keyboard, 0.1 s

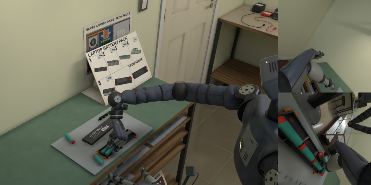R -53 1077 1164, -49 81 -32, 77 23 -59, 4, tips 15 34 124, 16 62 126, 6 45 63, -10 43 56, -22 41 51. L 16 798 754, -58 17 80, 81 23 54, 96, tips 15 12 123, 21 -106 124, 4 -106 125, -13 -107 122, -28 -104 102. Camera 1113, 4 55 83, 100 -7 0

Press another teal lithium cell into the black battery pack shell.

R> r1 z3 thumb 0 -2 0
